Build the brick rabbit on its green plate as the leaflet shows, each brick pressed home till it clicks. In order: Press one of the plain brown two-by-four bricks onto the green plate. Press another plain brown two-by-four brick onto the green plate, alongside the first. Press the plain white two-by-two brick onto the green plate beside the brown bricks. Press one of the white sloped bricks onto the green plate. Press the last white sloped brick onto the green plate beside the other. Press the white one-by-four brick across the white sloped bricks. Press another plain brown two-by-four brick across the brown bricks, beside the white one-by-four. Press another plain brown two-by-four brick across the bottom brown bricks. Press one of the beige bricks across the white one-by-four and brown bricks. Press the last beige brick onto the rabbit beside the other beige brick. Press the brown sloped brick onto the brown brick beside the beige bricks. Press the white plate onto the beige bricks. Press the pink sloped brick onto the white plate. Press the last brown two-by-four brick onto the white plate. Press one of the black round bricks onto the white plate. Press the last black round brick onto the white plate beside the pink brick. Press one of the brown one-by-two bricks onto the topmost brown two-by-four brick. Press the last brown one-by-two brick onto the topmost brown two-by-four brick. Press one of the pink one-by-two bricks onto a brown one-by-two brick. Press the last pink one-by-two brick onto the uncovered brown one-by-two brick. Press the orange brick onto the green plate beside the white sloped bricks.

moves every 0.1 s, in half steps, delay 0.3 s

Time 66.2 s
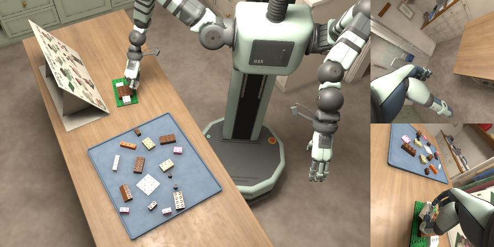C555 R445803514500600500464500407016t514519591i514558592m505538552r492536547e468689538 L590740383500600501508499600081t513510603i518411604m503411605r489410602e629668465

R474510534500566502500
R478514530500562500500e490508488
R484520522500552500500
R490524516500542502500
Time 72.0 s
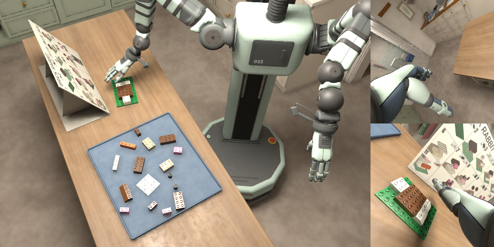C555 R433808525503600497404502473024t552584563i521618585m504624591r485617587e467691539 L590740383500600501508499600081t513510603i518411604m503411605r489410602e629668465

Rt474464498i499451501r505441459
Rt480474495i500476497m501484472
Rt487485495r501495483
Rt495495498i500498500m501499495r500499494
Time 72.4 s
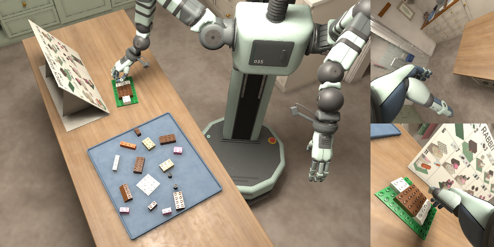C555 R433808525503600497404502473000t540565574i514566608m504553594r488558596e467691539 L590740383500600501508499600081t513510603i518411604m503411605r489410602e629668465

R502500504500500502500t498498499m501500496r500500496
R504502506502500504500t499499499
R504508508504500504500t498498499i500499500
R504512506504500504500
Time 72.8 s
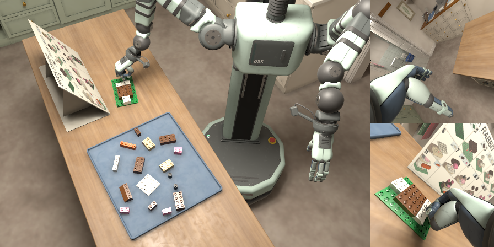C555 R433808525503600497404502473000t520539569i514542605m505537565r492533559e467691539 L590740383500600501508499600081t513510603i518411604m503411605r489410602e629668465

R502514506504500504500
R502512504
R502508502
hold
